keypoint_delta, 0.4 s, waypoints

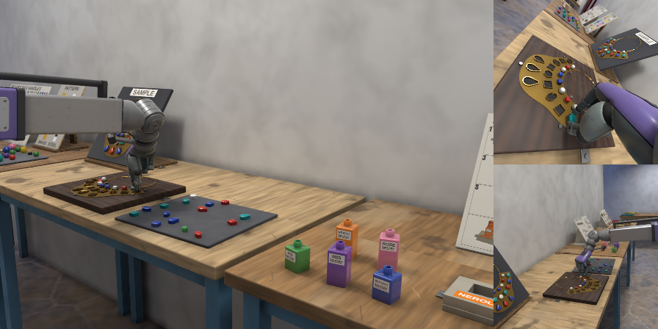R -301 321 1229, 0 100 0, -40 0 91, 0, tips 15 36 122, 15 65 123, 7 35 82, -8 31 74, -18 32 66. Base. Camera 363, 0 21 98, 100 0 0

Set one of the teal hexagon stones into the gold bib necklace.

R500505500502500496498500504t500503499i500497500m500500500r500500499l501500501
